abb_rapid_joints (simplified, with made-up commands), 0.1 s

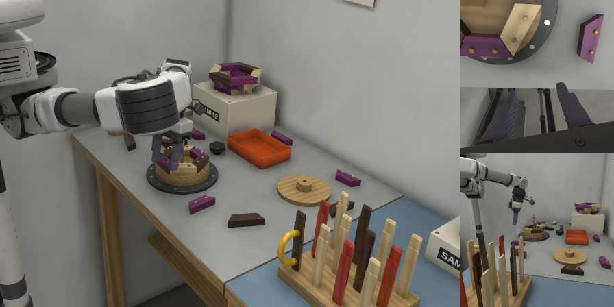R joints 78 107 -90 136 -71 85 40, 530 -61 966, -18 -4 -98, 27 -96 -1, 50. Torso joints 667. Base. Camera -29 -1026 1587, 55 69 -47, 80 -60 5
MoveAbsJ [78.1,107.0,-89.7,136.0,-70.5,85.5,40.0], v10, fine, tool0;
g_MoveTo 50.4;
Set_torso [667.5];
Set_base [0.0,0.0,0.0];

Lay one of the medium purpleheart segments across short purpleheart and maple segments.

MoveAbsJ [84.7,104.5,-93.3,134.8,-78.4,81.4,37.6], v300, fine, tool0;
